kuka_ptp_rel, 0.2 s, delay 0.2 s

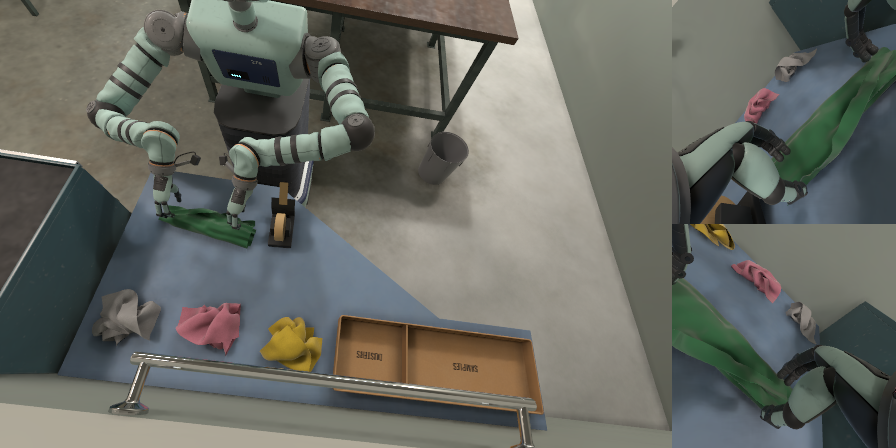R joints 65 45 -39 114 73 -119 107, 577 -134 45, 2 3 -100, 99 -12 1, 39, tips 13 14 104, 18 65 105, 3 65 105. L joints 104 51 -87 110 74 -81 110, 579 56 48, 2 -2 -100, -99 11 -2, 39, tips 12 -14 105, 18 -65 105, 3 -65 105. Torso joints 119. Base. Camera 961 297 875, -44 5 -90, -12 99 11

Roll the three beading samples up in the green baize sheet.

R: PTP_REL {A1 1.60, A2 -0.78, A3 0.02, A4 -2.62, A5 5.61, A6 -1.50, A7 1.45}
R: GRIP(49.2)
R: SET_thumb({thumb_x -0.1, thumb_y -2.6, thumb_z 0.0})
R: SET_index({index_x 0.0, index_y 2.0, index_z 0.0})
R: SET_middle({middle_x 0.0, middle_y 2.4, middle_z 0.0})
L: PTP_REL {A1 0.55, A2 -1.62, A3 0.48, A4 -3.81, A5 6.64, A6 0.63, A7 -4.54}
L: GRIP(49.1)
L: SET_thumb({thumb_x -0.1, thumb_y 2.6, thumb_z 0.0})
L: SET_index({index_x 0.0, index_y -2.4, index_z 0.0})
L: SET_middle({middle_x 0.0, middle_y -1.9, middle_z 0.0})
